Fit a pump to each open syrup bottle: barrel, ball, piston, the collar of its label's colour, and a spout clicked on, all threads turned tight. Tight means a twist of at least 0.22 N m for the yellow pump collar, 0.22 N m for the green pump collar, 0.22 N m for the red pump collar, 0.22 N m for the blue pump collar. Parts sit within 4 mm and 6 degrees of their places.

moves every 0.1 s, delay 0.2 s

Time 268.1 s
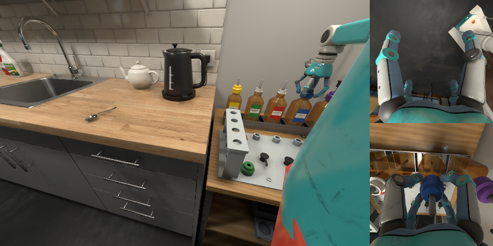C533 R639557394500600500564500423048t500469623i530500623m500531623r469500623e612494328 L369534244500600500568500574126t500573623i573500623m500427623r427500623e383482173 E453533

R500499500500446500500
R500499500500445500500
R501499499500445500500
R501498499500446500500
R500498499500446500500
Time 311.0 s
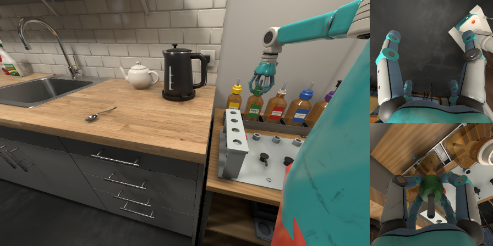C533 R590558406499600500490500401041t500473624i527500623m500527623r473500624e602491336 L369534244500600500568500574126t500573623i573500623m500427623r427500623e383482173 E453533

R501499500500521500500t500516493i479500490m500479490r522500489
R501499500500541500500t500517493i477500489m500477489r525500488
R500499499500551500500
R500498499500553500500t500514495i481500492m500481492r521500491
R500498499500554500500t500511496i485500494m500484494r517500493
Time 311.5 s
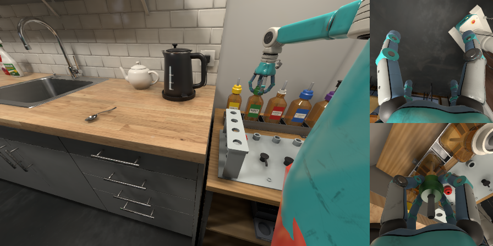C533 R590558406499600500461500408037t500475623i525500623m500525623r475500623e603492336 L369534244500600500568500574126t500573623i573500623m500427623r427500623e383482173 E453533

R500499500500554501500
R500499500500554501500
R500498499500554500500
R500499499500553500500
R500499499500553500500e500499501
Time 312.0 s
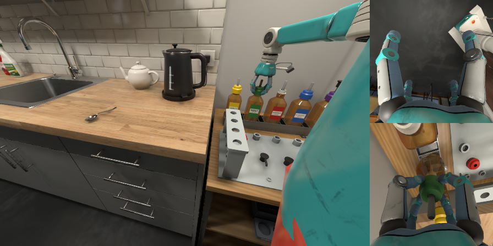C533 R590558407499600500401499483038t500475623i526500623m500526623r475500623e602493336 L369534244500600500568500574126t500573623i573500623m500427623r427500623e383482173 E453533

R500498499500554500500
R500498500500554501500
R500499500501554501500
R500499499500554500500
R500498499500554500500
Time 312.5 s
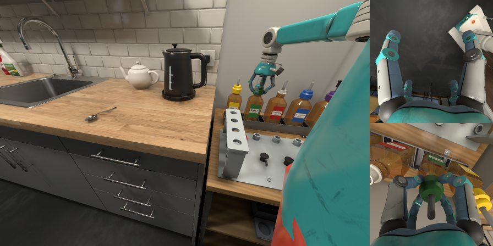C533 R590558406500600500432500573038t500475623i526500623m500526623r475500623e602493336 L369534244500600500568500574126t500573623i573500623m500427623r427500623e383482173 E453533

R500499500500554500500
R500499500500554500500
R500498500501552501500
R500498500501534500500t500512495i483500493m500483493r518500493
R500498499500513500500t500514494i481500491m500481491r520500491
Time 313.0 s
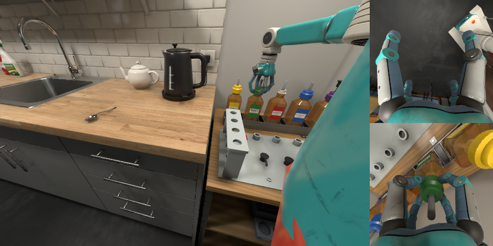C533 R590558406500600500525500597038t500475623i525500623m500526623r475500623e602495336 L369534244500600500568500574126t500573623i573500623m500427623r427500623e383482173 E453533

Rt500516493i479499490m500479490r522499490
Ri478499490m500478489r523499489
hold
R500498500500503500500
R500498500500514500500
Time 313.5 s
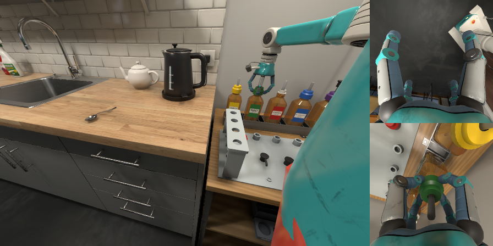C533 R590558406500600500552500585037t500475623i525500623m500525623r475500623e602495335 L369534244500600500568500574126t500573623i573500623m500427623r427500623e383482173 E453533

R500498499500525500500
R500498499501520500500
R500498500501509500500
hold
hold
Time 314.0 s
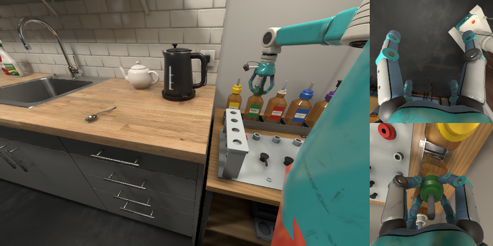C533 R590558406500600500570500572037t500475623i525500622m500525623r475500623e602496335 L369534244500600500568500574126t500573623i573500623m500427623r427500623e383482173 E453533

hold
Rt500513494i482499492m499482492r519499492
Rt500505498i493500498m500493498r508500498
Rt500499500i501500500m500501500r499500500
Rt500498500i502500500m500502500r498500500
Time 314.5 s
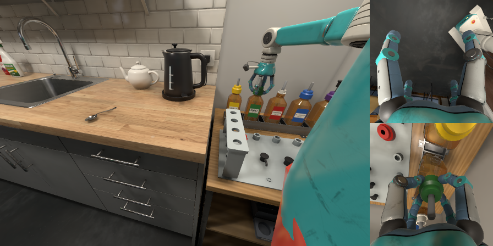C533 R590558407500600500570499571037t500475623i525500623m500525623r475500623e602496336 L369534244500600500568500574126t500573623i573500623m500427623r427500623e383482173 E453533

Rt500497500i503500500m500503500r497500500
R501499499t500496500i504500500m500503500r497500500
Rt500494500i506500500m500506500r494500499
Rm500505500r496500499
Rr497500500
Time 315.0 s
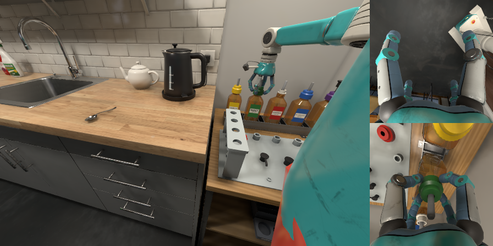C533 R590558407500600501572499570044t500471623i528500623m500529623r471500624e602496335 L369534244500600500568500574126t500573623i573500623m500427623r427500623e383482173 E453533

Ri502500500
R501498499
R500490499500496500500e502492502
R500480499500491500500
R501470499500486500500
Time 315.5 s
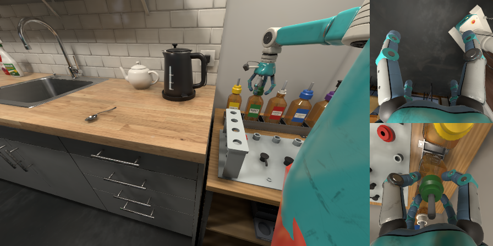C533 R590558406500600500571499570054t500466623i533500623m500534623r466500623e602496335 L369534244500600500568500574126t500573623i573500623m500427623r427500623e383482173 E453533

R501464499500484500500i501500500
R500462495500486501500
R499465490500489501500t500498500i502500500m500502500r499500500
R499477482500488502500
R499491476500485503500t500498500i502500500m500502500r497500500
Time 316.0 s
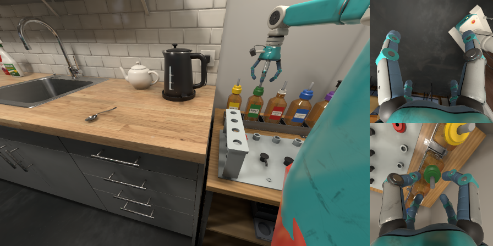C533 R590541405500600501552499585054t500466623i534500623m500534623r466500623e606486335 L369535244500600500568500574126t500573623i573500623m500427623r427500623e383482173 E453533

R499500473500482503500r498500500
R498502473501482503500t500499500i502500500m500502500r498500500
R498505474501482503500t500499500
R499508476502482503500t500499500r499500500
R500511478502482503500t500499500r499500500
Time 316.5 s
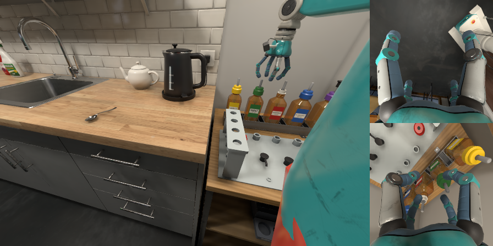C533 R589538393495600502525499597059t500464623i536500623m500536623r464500623e617481326 L369535244500600500568500574126t500573623i573500623m500427623r427500623e383482173 E453533

R500513480502482502500
R499515481502482502500
R499517482502483503500
R499519483502483503500
R500520484503482502500e507509487
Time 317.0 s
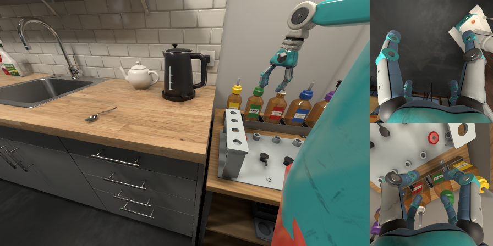C533 R589545382490599503491496600061t500463623i537500623m500537623r463500623e624486316 L369535244500600500568500574126t500573623i573500623m500427623r427500623e383482173 E453533

R499522485503482502500e506510487
R499522485503482503500e505512487
R499523486504483503500e504512488
R498525486504483502500
R495528486504483502500
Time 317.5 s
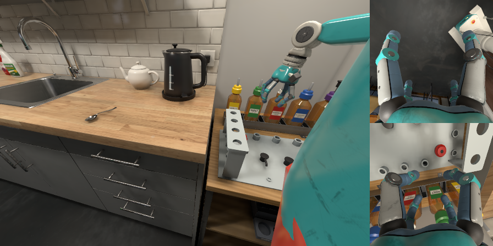C533 R588557374484599505459489591061t500463623i537500623m500537623r463500623e628493308 L369534244500600500568500574126t500573623i573500623m500427623r427500623e383482173 E453533

R491531487504483502500
R485536491504485502500
R479541495503487502500
R474541500502492501500
R471538504501496500500
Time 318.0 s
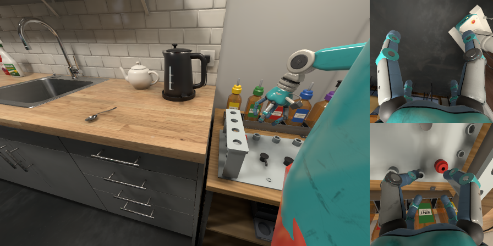C533 R582575368479598506435481573061t500463623i537500623m500537623r463500623e628501304 L369534244500600500568500574126t500573623i573500623m500427623r427500623e383482174 E453533

R476528505
R484518504
R492509502
hold
hold
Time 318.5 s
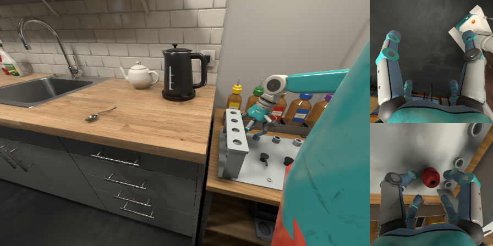C533 R570591369478597506431480569061t500463623i537500623m500537623r463500623e619514309 L369534244500600500568500574126t500573623i573500623m500427623r427500623e383482173 E453533

hold
R500504500
R500510501t500501500i499500500m500499500r502500500
R499516502t500505499i493500499m500492499r508500498
R498517502t500501500i499500500m500499500r501500500
R497515501
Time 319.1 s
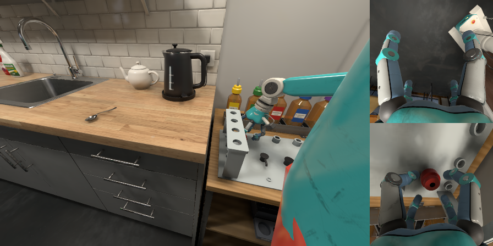C533 R570594370478597506431480569061t500463623i537500623m500537623r463500623e617516309 L369534244500600500568500574126t500573623i573500623m500427623r427500623e383482173 E453533

R498511501
R499505500
hold
hold
Rt500504500i496500500m500496500r504500500
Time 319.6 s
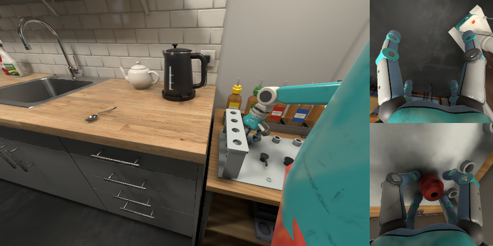C533 R569601370478597506431480569058t500464623i535500623m500535623r465500623e613520310 L369534244500600500568500574126t500573623i573500623m500427623r427500623e383482173 E453533

Rt500505500m500495500r505500500
Ri496500500r505500500
Rt500505500i496500500m500495500r505500500
Rt500505500i496500500m500495500r505500500
Ri496500500m500495500r505500500
Rt500505500i496500500m500495500r505500500
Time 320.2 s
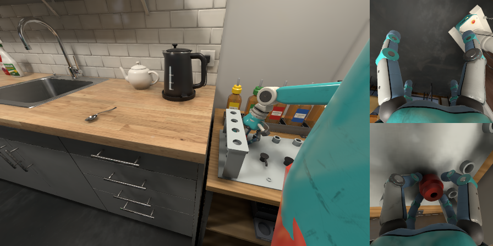C533 R569601370478597506431480569048t500469623i531500623m500531623r470500623e613520310 L369534244500600500568500574126t500573623i573500623m500427623r427500623e383482173 E453533

Rt500499500i496500500m500500499r505500500
Rt500499500i498500500m500501500r501500500
Rt500509497i489500496m500487495r513500495
Rt500518493i477500490m500475489r525500488
Rt500524489i469500483m500467483r533500481
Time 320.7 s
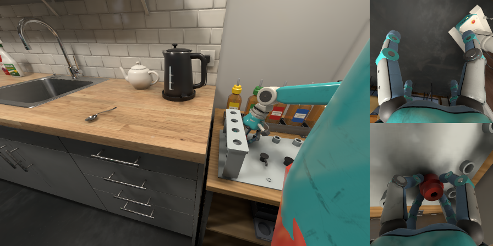C533 R569601370478597506431480569043t500472623i528500623m500528623r473500624e613520310 L369534244500600500568500574126t500573623i573500623m500427623r427500623e383482173 E453533

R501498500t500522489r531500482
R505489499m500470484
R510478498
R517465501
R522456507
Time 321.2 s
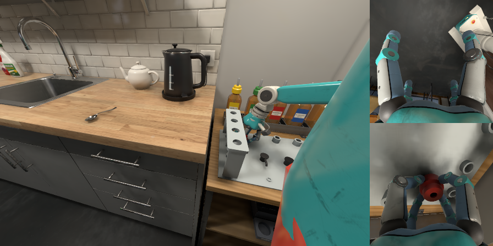C533 R569599370478597506431480569037t500475623i526500622m500525622r476500623e615519309 L369534244500600500568500574126t500573623i573500623m500427623r427500623e383482173 E453533

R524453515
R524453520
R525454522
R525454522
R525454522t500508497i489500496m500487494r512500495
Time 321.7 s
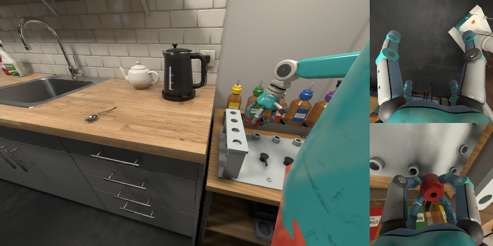C533 R581578376478597506431480569036t500475622i526500622m500525622r476500623e623505310 L369534244500600500568500574126t500573623i573500623m500427623r427500623e383482173 E453533

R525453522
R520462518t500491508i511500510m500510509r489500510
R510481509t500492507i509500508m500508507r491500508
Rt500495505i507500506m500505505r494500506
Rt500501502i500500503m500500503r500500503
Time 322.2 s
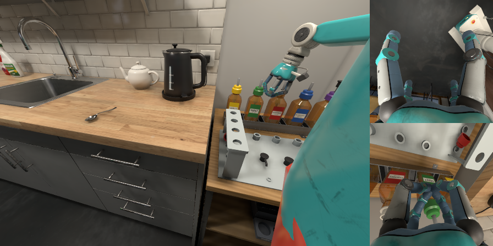C533 R593554387478597506431480569004t500491618i507500617m500508617r494500617e624493315 L369534244500600500568500574126t500573623i573500623m500427623r427500623e383482173 E453533

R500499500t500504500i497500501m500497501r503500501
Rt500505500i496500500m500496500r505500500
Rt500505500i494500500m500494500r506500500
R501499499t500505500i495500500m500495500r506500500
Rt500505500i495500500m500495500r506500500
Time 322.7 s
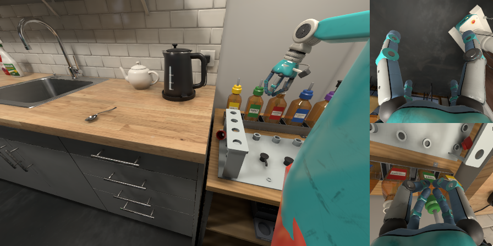C533 R594553388478597506431480569010t500488623i512500623m500512623r490500624e623492315 L369534244500600500568500574126t500573623i573500623m500427623r427500623e383482173 E453533

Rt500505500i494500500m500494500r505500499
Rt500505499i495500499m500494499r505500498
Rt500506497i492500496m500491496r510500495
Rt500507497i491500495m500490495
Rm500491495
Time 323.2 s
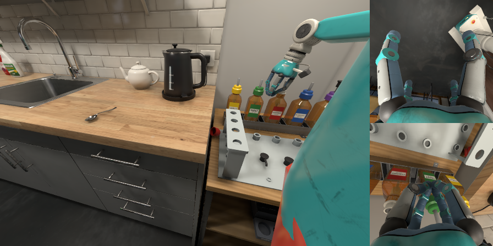C533 R594553388478597506431480569002t500492625i508500625m500508625r493500625e623492315 L369534244500600500568500574126t500573623i573500623m500427623r427500623e383482173 E453533

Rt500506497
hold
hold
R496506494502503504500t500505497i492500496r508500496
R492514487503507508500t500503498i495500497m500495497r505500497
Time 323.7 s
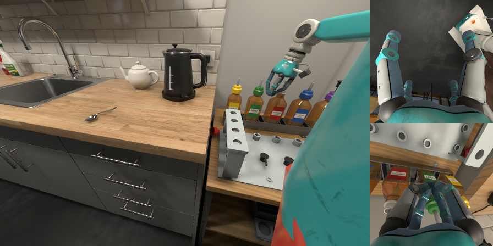C533 R594553388478597506431480569001t500493624i507500624m500507625r494500625e623492315 L369534244500600500568500574126t500573623i573500623m500427623r427500623e383482173 E453533

R490520482504510511500t500496498i503500498m500503498r497500498
R488523480505511513500t500498499i502500499m500502499
R486525479505511514500t500491499i510500499m500509499r489500499
R486525479504511514500t500497500i504500500m500503500r495500500
R486525479503511515500t500490500i511500500m500511500r489500500
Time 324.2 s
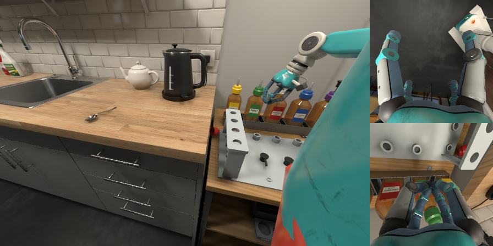C533 R589561381465592515445466576005t500490623i509500623m500509624r492500624e627502305 L369534244500600500568500574126t500573623i573500623m500427623r427500623e383482173 E453533

R486525479503511515500t500497500i504500500m500504500r496500500
R486524479503511515500t500490500i510500500m500510500r490500500
R486523480503510515500t500497500i504500500m500504500r496500500
R486521483504508516500t500491500i510500500m500510500r490500500
R486519488505507516500t500497500i504500500m500504500r496500500
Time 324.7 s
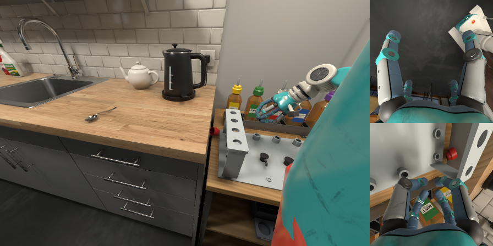C533 R581575371447579531473450582023t500481623i518500623m500518623r482500623e626518286 L369534244500600500568500574126t500573623i573500623m500427623r427500623e383482173 E453533

R487516492506506516500t500492500i509500500m500509500r491500500
R486513495507505516500t500497500i504500500m500504500r497500500
R486511497508504517500t500493500i508500500m500508500r492500500
R487510499508503517500t500497500i504500500m500503500r497500500
R487508502508502516500t500493500i507500500m500507500r493500500
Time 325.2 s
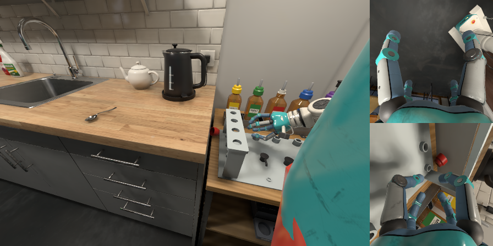C533 R574585365431557545500438578043t500472623i528500623m500528623r472500623e616533272 L369534244500600500568500574126t500573623i573500623m500427623r427500623e383482173 E453533

R487507503509502515500t500497500i503500500m500503500r497500500
R488505503509503514500t500494500i506500500m500506500r494500500
R490504503508502512500
R494502502505501508500
R498500501
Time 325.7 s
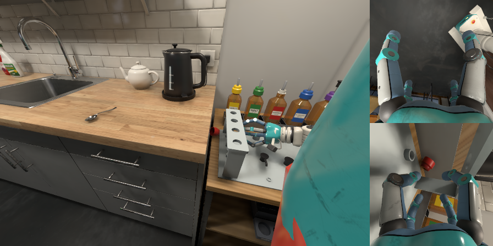C533 R566589365421527555524430567056t500465623i534500623m500534624r466500623e599545271 L369534244500600500568500574126t500573623i573500623m500427623r427500623e383482173 E453533

hold
hold
R494500503500501499500m500501500r499500500
R486501506t500499500i501500500m500502500r498500500
R481502508499502499500
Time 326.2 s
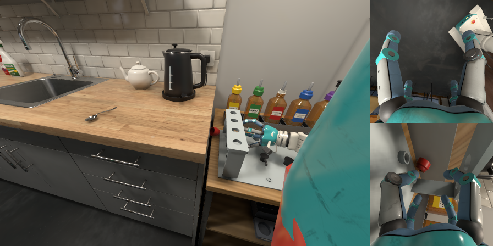C533 R564590366420518557529429564062t500462623i538500623m500537623r463500623e595548272 L369534244500600500568500574126t500573623i573500623m500427623r427500623e383482174 E453533

R480503509t500498500i502500500r498500500
R479503509500502500500
R479503509500503500500t500498500i502500500m500502500
R480502509499503499500r499500500
R482501509499502499500
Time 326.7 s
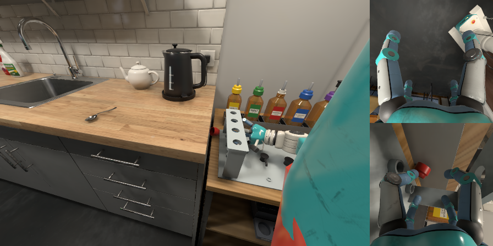C533 R555592370422520559530429563065t500461623i539500623m500539623r461500623e590550274 L369534244500600500568500574126t500573623i573500623m500427623r427500623e383482173 E453533

R484502509499502499500
R487502508499502499500e495501506
R489501507499502499500e497501505
R491500506500502499500e496501504
R493500505
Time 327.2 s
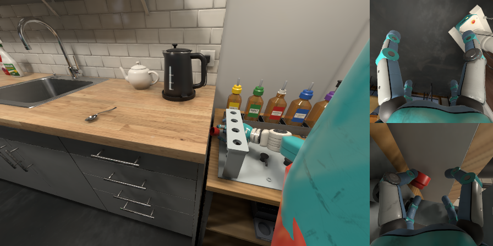C533 R545594375425522562532430563068t500459623i540500623m500541623r460500623e585551277 L369534244500600500568500574126t500573623i573500623m500427623r427500623e383482173 E453533

R494500502
R495499500499499500500
R496498498500498501500
R497498498501496501500
R497498497501495501500
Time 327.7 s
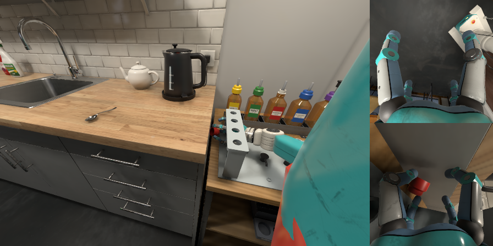C533 R541594378426523563532430563068t500459623i540500623m500541623r460500623e584552279 L369535244500600500568500574126t500573623i573500623m500427623r427500623e383482173 E453533

R498498497500495500500
R498498496500495501500
R498498496501495501500
R498497496501494501500
R499498497500494501500
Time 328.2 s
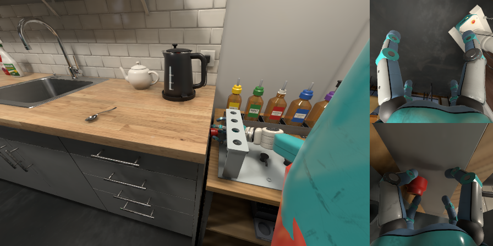C533 R539594376421521557528430565068t500459623i540500623m500541623r460500623e584551281 L369535244500600500568500574126t500573623i573500623m500427623r427500623e383482173 E453533

R498498497500494501500
hold
hold
hold
R498499497500499500500r503500500
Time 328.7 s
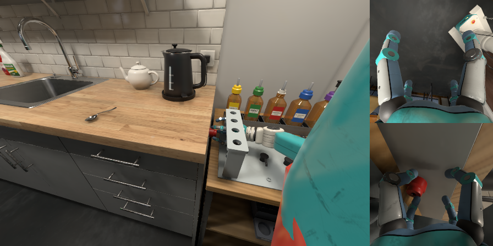C533 R539593374416520550523429567068t500459623i540500623m500541623r458500623e585551283 L369534244500600500568500574126t500573623i573500623m500427623r427500623e383482173 E453533

R497499493500498501500
R497499491500497501500r504500500
R498499491500496500500
R498499490500496500500
R497498489500495501500r504500500
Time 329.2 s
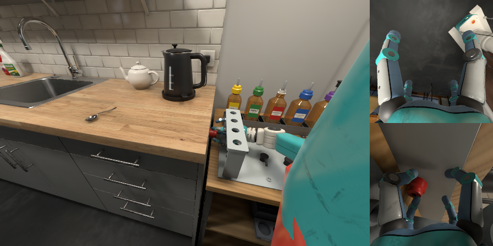C533 R538593372414520547521429567068t500459623i540500623m500541623r458500623e586551282 L369535244500600500568500574126t500573623i573500623m500427623r427500623e383482174 E453533

R497498489500495501500
R497498490500495500500r504500500
R497499490500494500500
R497499490500494501500
R497499489500495501500r505500500
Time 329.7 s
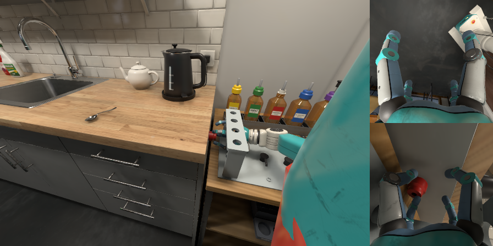C533 R538593366411520540515429569068t500459623i540500623m500541623r459500623e588550280 L369534244500600500568500574126t500573623i573500623m500427623r427500623e383482173 E453533

R497499489500495500500
R497498490500495500500
R497498491500495501500
R499499492501495501500
R500499495501496501500
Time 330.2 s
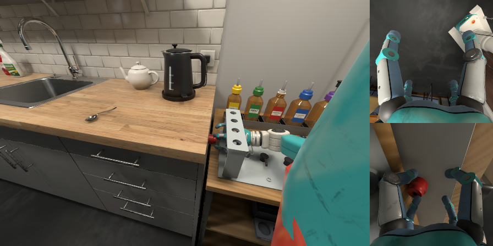C533 R537593361408520533509430570068t500459623i540500623m500541623r460500623e590550279 L369534244500600500568500574126t500573623i573500623m500427623r427500623e383482173 E453533

R503499498500497500500
R505499500
R507499501500499500500r499500500
R506499501500499500500r497500500
R504499501500499500500
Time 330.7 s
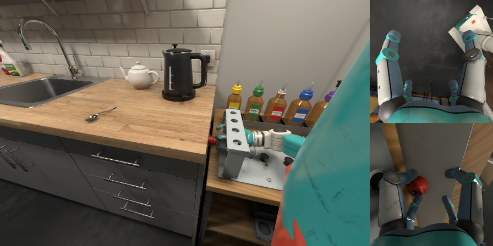C533 R538593359406520528506429570068t500459623i540500623m500541623r463500623e591549280 L369535244500600500568500574126t500573623i573500623m500427623r427500623e383482173 E453533

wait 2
Rr499500500
R500499500
R501499505499500500500
R501499510499499499500t500501500i498500500m500498500r502500500
R500501512498498497500i499500500m500499500r501500500
